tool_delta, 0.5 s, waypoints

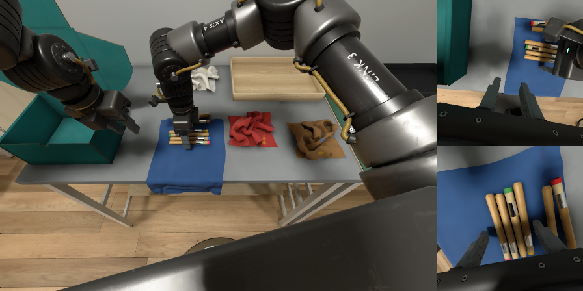R -103 486 384, 1 100 0, -1 0 100, 80. L -235 359 303, 15 97 20, 99 -14 -7, 34. Base. Head -14 55. Camera 514, 0 82 57, 100 0 0

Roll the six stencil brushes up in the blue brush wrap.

R501503512500500500500 L500500501 B500500500
